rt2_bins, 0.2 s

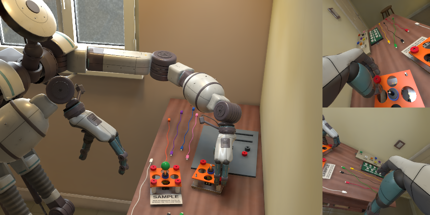R 618 -331 319, 0 0 -100, 100 0 0, 119, tips 21 -14 152, 30 130 154, 6 130 155. L 884 71 72, 1 -1 -100, -34 94 -2, 31, tips 22 -32 153, 34 -84 155, 9 -85 155. Base. Camera 1216 -1279 1059, -35 82 -45, 92 40 1

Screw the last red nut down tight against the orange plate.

0 128 128 128 128 128 128 0 128 128 128 128 128 128 128 128 128 128 129 135 128 128 129 193 128 128 128 128 129 128 128 128 128 128 128 128
